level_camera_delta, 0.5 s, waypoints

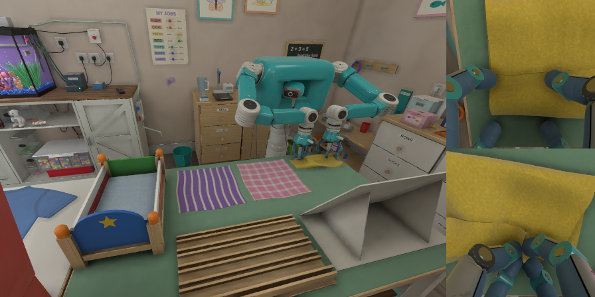R 399 533 860, 2 100 -10, -86 7 51, 3, tips 0 -6 124, 10 0 124, 0 10 123, -7 0 123. L 555 532 898, 2 99 -11, -52 -8 -85, 58, tips 0 36 123, 36 0 123, 0 -36 123, -36 0 123. Base. Camera 546, 1 50 87, 100 -3 0

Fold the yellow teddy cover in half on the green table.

R500502500500500500497t500537462i455500444m500456445r541500445 L500502500500500500499t500500500i500500500m500500500r500500500
